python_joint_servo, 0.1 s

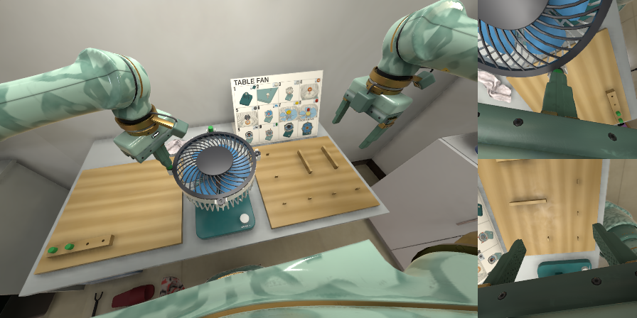R joints 120 79 -103 118 138 -118 -17, 384 -382 1072, 0 0 -100, -99 -11 0, 92. L joints 97 34 -85 113 130 -116 -13, 418 113 1037, 1 0 -100, -75 66 -1, 0. Torso joints 338. Base. Camera 136 -17 1367, 59 -13 -79, -22 -98 0
right.servo_j([2.089, 1.372, -1.802, 2.066, 2.415, -2.067, -0.295])
right.gripper.move(0.092)
left.servo_j([1.689, 0.590, -1.481, 1.981, 2.271, -2.022, -0.224])
left.gripper.move(0.000)
torso.move(0.338)
base.move(0.000, 0.000, 0.000)

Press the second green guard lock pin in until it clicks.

right.servo_j([2.093, 1.370, -1.801, 2.064, 2.421, -2.072, -0.291])
left.servo_j([1.691, 0.590, -1.489, 1.980, 2.277, -2.021, -0.224])
torso.move(0.337)
base.move(0.000, 0.000, -0.001)
